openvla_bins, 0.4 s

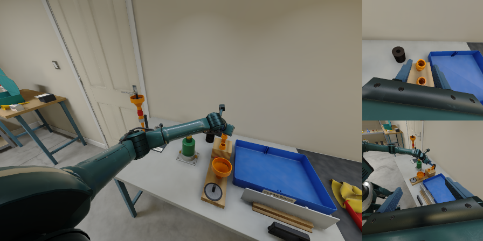R 462 43 84, -53 3 85, 68 -58 44, 110. L 230 51 658, 48 21 85, 78 33 -52, 52. Base. Head 26 32. Camera 599, 0 -85 -53

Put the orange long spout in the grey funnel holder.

128 128 128 128 128 128 255 130 132 133 128 127 127 120 128 128 128 128 128
